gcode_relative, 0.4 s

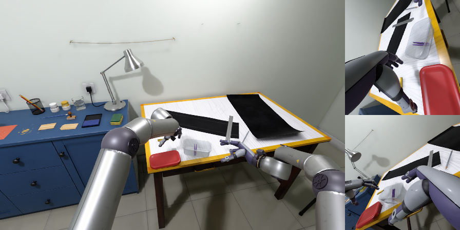R 696 -134 852, 4 94 -34, 100 -5 0, 106, tips 16 -12 136, 28 115 137, 5 116 138, -11 30 88. L 738 151 845, 12 30 -95, -81 58 9, 106, tips 17 18 133, 29 -117 136, 6 -118 136, -18 -119 132. Camera 58 16 1464, 82 15 -55, 18 -98 0

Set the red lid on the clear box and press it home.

T2 G91 G1 X-11.6 Y33.4 Z4.5 A-5.2 B0.0 C18.5 S105.6
T2 M100 (thumb) -0.1 -2.0 2.2
T2 M100 (middle) 0.0 -1.1 -0.1
